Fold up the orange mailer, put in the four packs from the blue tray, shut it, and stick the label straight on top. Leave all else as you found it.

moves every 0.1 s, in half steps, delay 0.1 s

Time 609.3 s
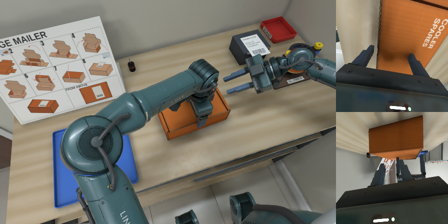C562 R546638351419559506512526404036e654611308 L517648328498600506469494595089e468572274

R535480548555540449500 L483432504499524502500
R552488553552540450500 L470436510499542502500
R569498560552540450500 L459464512499556504500
R587508567554540451500 L452486513499564504500e476508490
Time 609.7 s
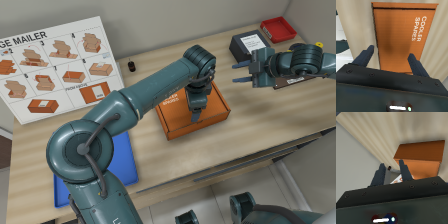C562 R557635362454573551502558419036e653599309 L511637330498600506497494600089e465570271

R604512569555542449500 L452492513499566504500e476510490
R610514570553542448500 L454492514499566504500e478512491
R604518569552538452500 L454492514499566504500
R582540576538528464500 L454492514499566504500
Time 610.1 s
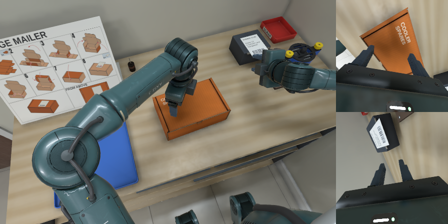C562 R579638376499554584509584446036e652600310 L501635333498600506544496590089e459573269

R552558575522518477500 L454492514500566504500
R526544549512510487500 L454494514501566503500
R508518518 L452494513499566504500
L454492512499566504500
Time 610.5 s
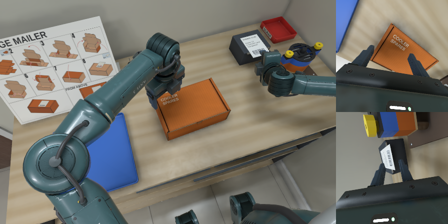C562 R586645387512544589514588454036e648604312 L491633336498600506581498558089e455577267

L459492512500562504500
L473496509501540503500e493502495
Le501496498
L500498500500502500500
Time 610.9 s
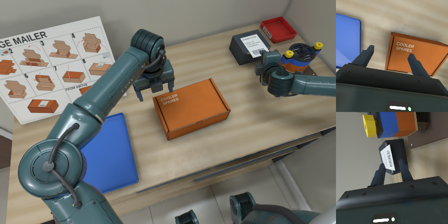C562 R586645387512544589514588454036e648605312 L485632337498600507595500532089e453578266

hold
hold
R504506517 L500500500500500500460
R509510536 L500502500500500500460
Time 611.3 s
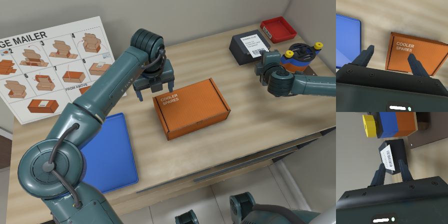C562 R587646388512544589514588454036e648605312 L485632337498600507595500532085e454577266

R508508540500498500500e494494504 L500502500500500500460
R503502531e492496503 L500500500500500500460
R502498518e494496504 L500500500500500500460
R500502506e497498501 L500500500500500500460
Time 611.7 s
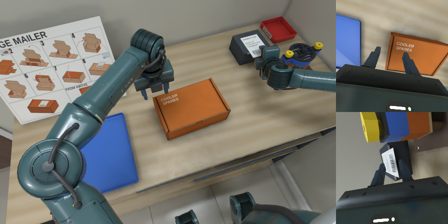C562 R588647395512545589514588454036e647604313 L485632337498600507595500532049e453577266

Re497500501 L500500500500500500460
L500500500500500500460
hold
hold
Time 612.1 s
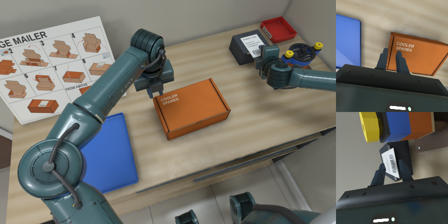C562 R588647395512544589514588454036e647604313 L485632337498600507595500532013e453577266

hold
hold
hold
R500500500500500500464
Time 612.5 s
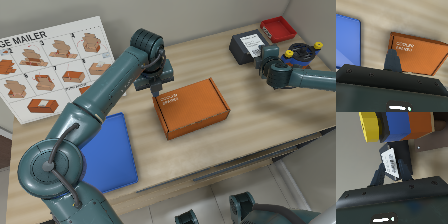C562 R588647395511544589514588454036e647604313 L485632337498600507595500532000e453577266

hold
hold
hold
hold
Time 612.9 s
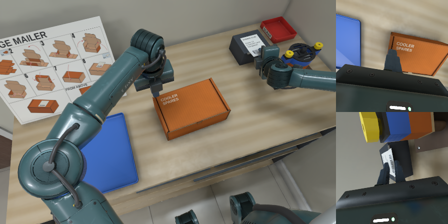C562 R588647395511544589514588454010e647604313 L485632337498600507595500532000e453577266

hold
hold
hold
hold
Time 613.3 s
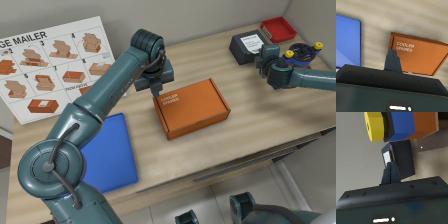C562 R588645395511543590514589456000e647604313 L485632337498600507595500532000e453577266

hold
R503490499
R502468501
R502440501
R498430495
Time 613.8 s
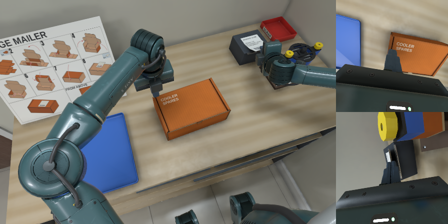C562 R588639395512544589514588454000e648601312 L485632337498600507595500532000e453577266

R483426474
R462430448
R438456428
R422486419500498500500e451484521
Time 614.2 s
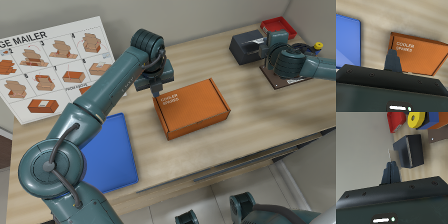C562 R581626386511545589514588454000e645596313 L485632337498600507595500532000e454577266

R413502416e436488526
R413504416500498500500e429490526 L500500500
R413504416500496500500
R413502416e411470518
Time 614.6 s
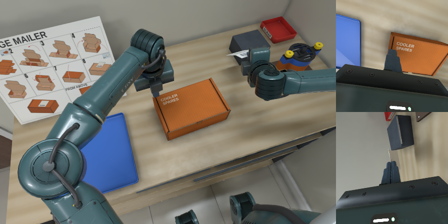C562 R561626368509545589515588455000e631594319 L485632337498600507595500532000e454577266

R413502416498498499500e394438507
R415500417e388420494
R416502415500498500500e382418479
R414502414500498500500e379430469 L506502502
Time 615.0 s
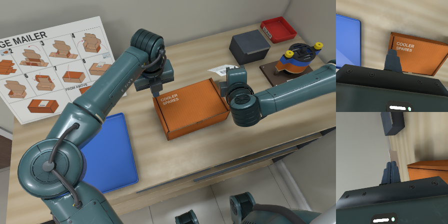C562 R542626350508544589516588455000e607579318 L485632337498600507595500532000e454577266

R415504417498498499500e381446459 L530506512500498500500
R419508422500498500500e387458453 L555514524
R440528440511498504500e400476454 L568518529500498500500
R464548460520498508500e415504466 L570518530500496500500
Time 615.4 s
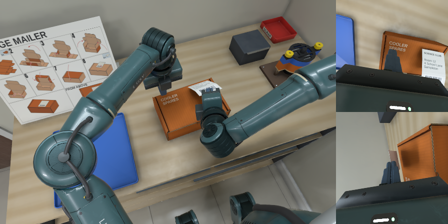C562 R526627335506543590516588456000e588571312 L493634341498600507595500533000e458578270

R486554481522498509500e440526483 L570518530
R497550492520498510500 L569518532500498500500
R501542496517500507500 L567518531500498500500
R502532494513500505500 L564514528
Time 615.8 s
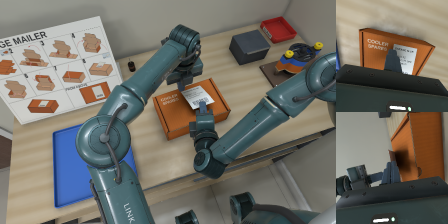C562 R523638331503529596511595471000e574575307 L508638347498600506594500535000e470581278

R501518496507500503500 L539510516
hold
L500500500
hold
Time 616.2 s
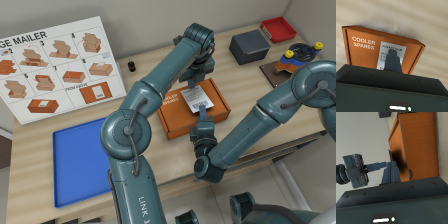C562 R524642330503524597509597476000e570579306 L515639350498600506594500535000e478583282

L500502500
R496500499500498500500 L499508504
R493504497 L497516507500498500500
R494510498 L500520506
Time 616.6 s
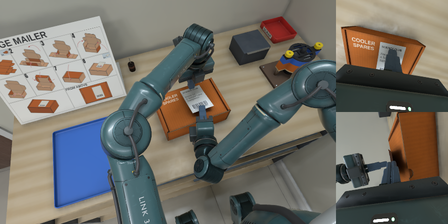C562 R523642330502524597510597476000e569579306 L515641351498600506594500535000e479584282

R498514499 L499520502
R500512500 L500520500
R501508498 L500522500
L500522500
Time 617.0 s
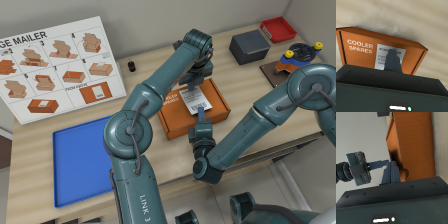C562 R523644330502524597510597476000e568581306 L515646351497600506593500536000e479586283

L500518500
L500510500
hold
hold
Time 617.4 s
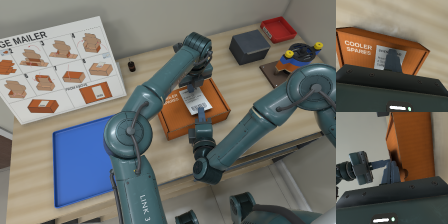C562 R523644330502524597510597476000e568581306 L515647351498600507593500536000e478587283

R501500498500500500513 L500514500
hold
R503498493 L500514500
R504498489
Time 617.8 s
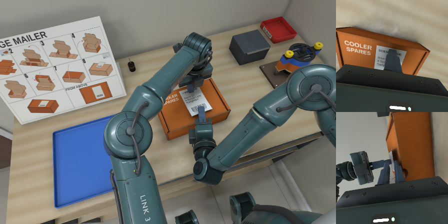C562 R523644329502524597509597476013e568581306 L515647351498600507593500536000e478587283

R509498478496500499500
R516496465489500496500 L500512500
R532482457472500489500e531456504 L499500502
R550468460456500480500e558414495 L501488498
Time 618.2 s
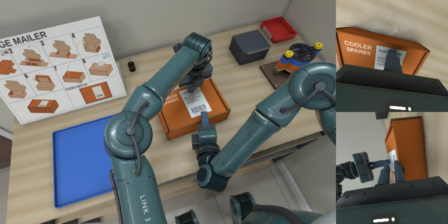C562 R527642322503533594513593466013e571577306 L515647351498600506593500536000e479587283

R574464487456502480500e591406500 L508486480
R589466514465502486500e619430515 L516492461
R595468531470502488500 L512512470
R595468536470500488500 L504526491
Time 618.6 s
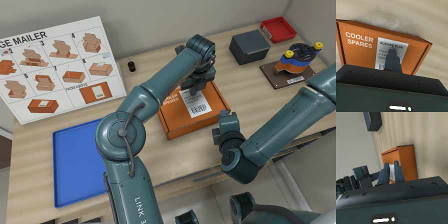C562 R544635322508557581523578442013e594561308 L517646346497600507593500536000e475584281

R595468536470500488500 L500522500
R589470531472500489500e640502500 L499510502
R555482520e584510499 L499500502
R519494507494502498500 L500488500
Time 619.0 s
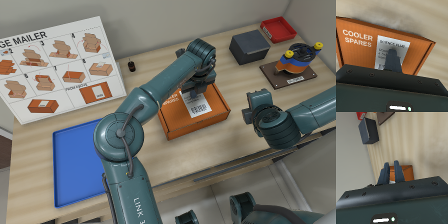C562 R561629328512571570528565429013e618560308 L517647345497600506593500536000e475585281

L508486480
L516492461
L512510470
R499500502 L504524491
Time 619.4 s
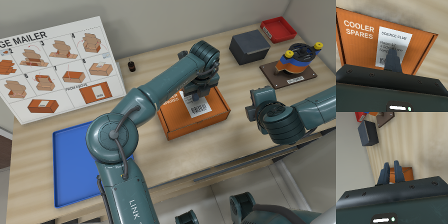C562 R562629328513571569527564429013e622561308 L519646340497600507593500536000e472583280

L498522499
L500510500
L499498502
L501488498e503486497
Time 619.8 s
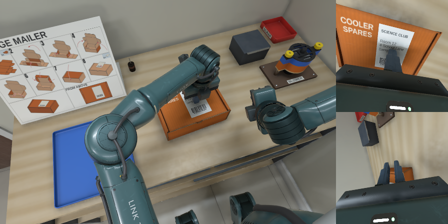C562 R562629328513571569527564429013e622561308 L519647340498600506593500536000e472583280

L508484480
L514492460
L510512470
L504526491
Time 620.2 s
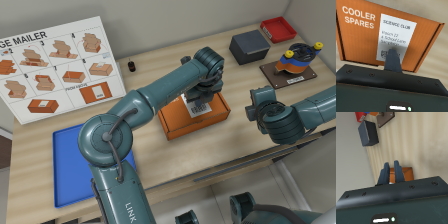C562 R562629328513571569527565429013e622561308 L520646335497600507593500536000e471580278

L500522500
L499510502
L499498502
L500486500
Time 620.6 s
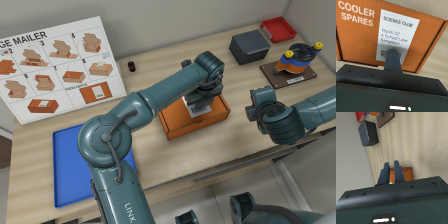C562 R562629328513571569527565429013e621561308 L521648335498600506593500536000e470581278

L508484480
L516494461
L512512470
L504524491
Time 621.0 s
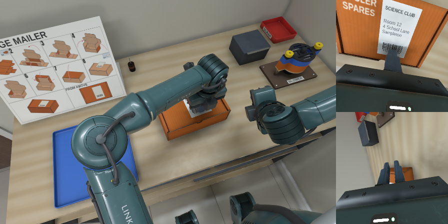C562 R562629328513571569527565429013e622561308 L523647329498600507593500536000e469579277

L500520500
L499508502
L499492502
L499478502
